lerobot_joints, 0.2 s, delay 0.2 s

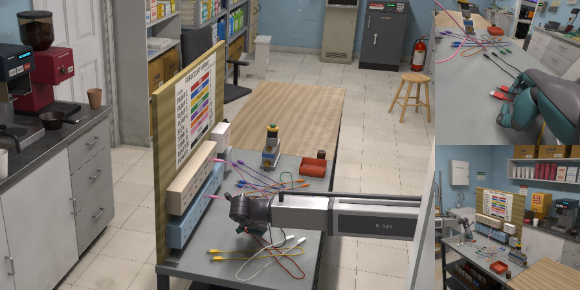R joints 0 84 151 -43 -92 145, 681 -156 25, 36 -31 -88, -69 -73 -3, 11, tips 17 27 104, 17 69 106, 6 36 87, -9 31 78, -18 32 70. Torso joints 628. Base. Camera 385 1384 1028, 24 -89 -40, -96 -27 2
{"j1.pos": 0.4, "j2.pos": 83.6, "j3.pos": 150.8, "j4.pos": -43.2, "j5.pos": -92.4, "j6.pos": 144.6, "grip.pos": 11, "thumb_x.pos": 17.0, "thumb_y.pos": 27.0, "thumb_z.pos": 103.9, "index_x.pos": 17.5, "index_y.pos": 68.9, "index_z.pos": 105.5, "middle_x.pos": 6.2, "middle_y.pos": 36.2, "middle_z.pos": 87.0, "ring_x.pos": -8.6, "ring_y.pos": 31.2, "ring_z.pos": 78.3, "little_x.pos": -18.1, "little_y.pos": 32.2, "little_z.pos": 70.3, "t1.pos": 628.1, "forward.pos": 0.0, "left.pos": 0.0, "turn_left.pos": 0.0}

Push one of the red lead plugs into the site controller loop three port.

{"j1.pos": 1.3, "j2.pos": 83.4, "j3.pos": 157.5, "j4.pos": -43.2, "j5.pos": -91.6, "j6.pos": 143.9, "grip.pos": 10, "thumb_x.pos": 17.0, "thumb_y.pos": 28.0, "thumb_z.pos": 103.9, "index_x.pos": 17.5, "index_y.pos": 68.0, "index_z.pos": 104.5, "middle_x.pos": 5.8, "middle_y.pos": 35.8, "middle_z.pos": 86.5, "ring_x.pos": -8.6, "ring_y.pos": 31.0, "ring_z.pos": 77.6, "little_x.pos": -17.9, "little_y.pos": 32.5, "little_z.pos": 71.0, "t1.pos": 628.0, "forward.pos": 0.1, "left.pos": 0.1, "turn_left.pos": 0.0}
